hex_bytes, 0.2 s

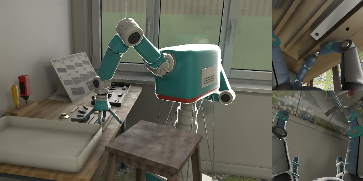R 385 738 1827, 0 100 -3, -84 2 54, 126, tips 0 -73 123, 72 0 123, 0 72 123, -72 0 123. L -157 540 1218, 0 100 0, 16 0 99, 16, tips 0 15 111, 96 0 109, 0 -14 110, -96 0 109. Base. Camera 1291, 1 29 96, 100 -3 0

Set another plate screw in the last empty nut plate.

800800800800800800000800800800800800800800800800800800800800800800800800800DDB800800800800800800800800800800800800800800800
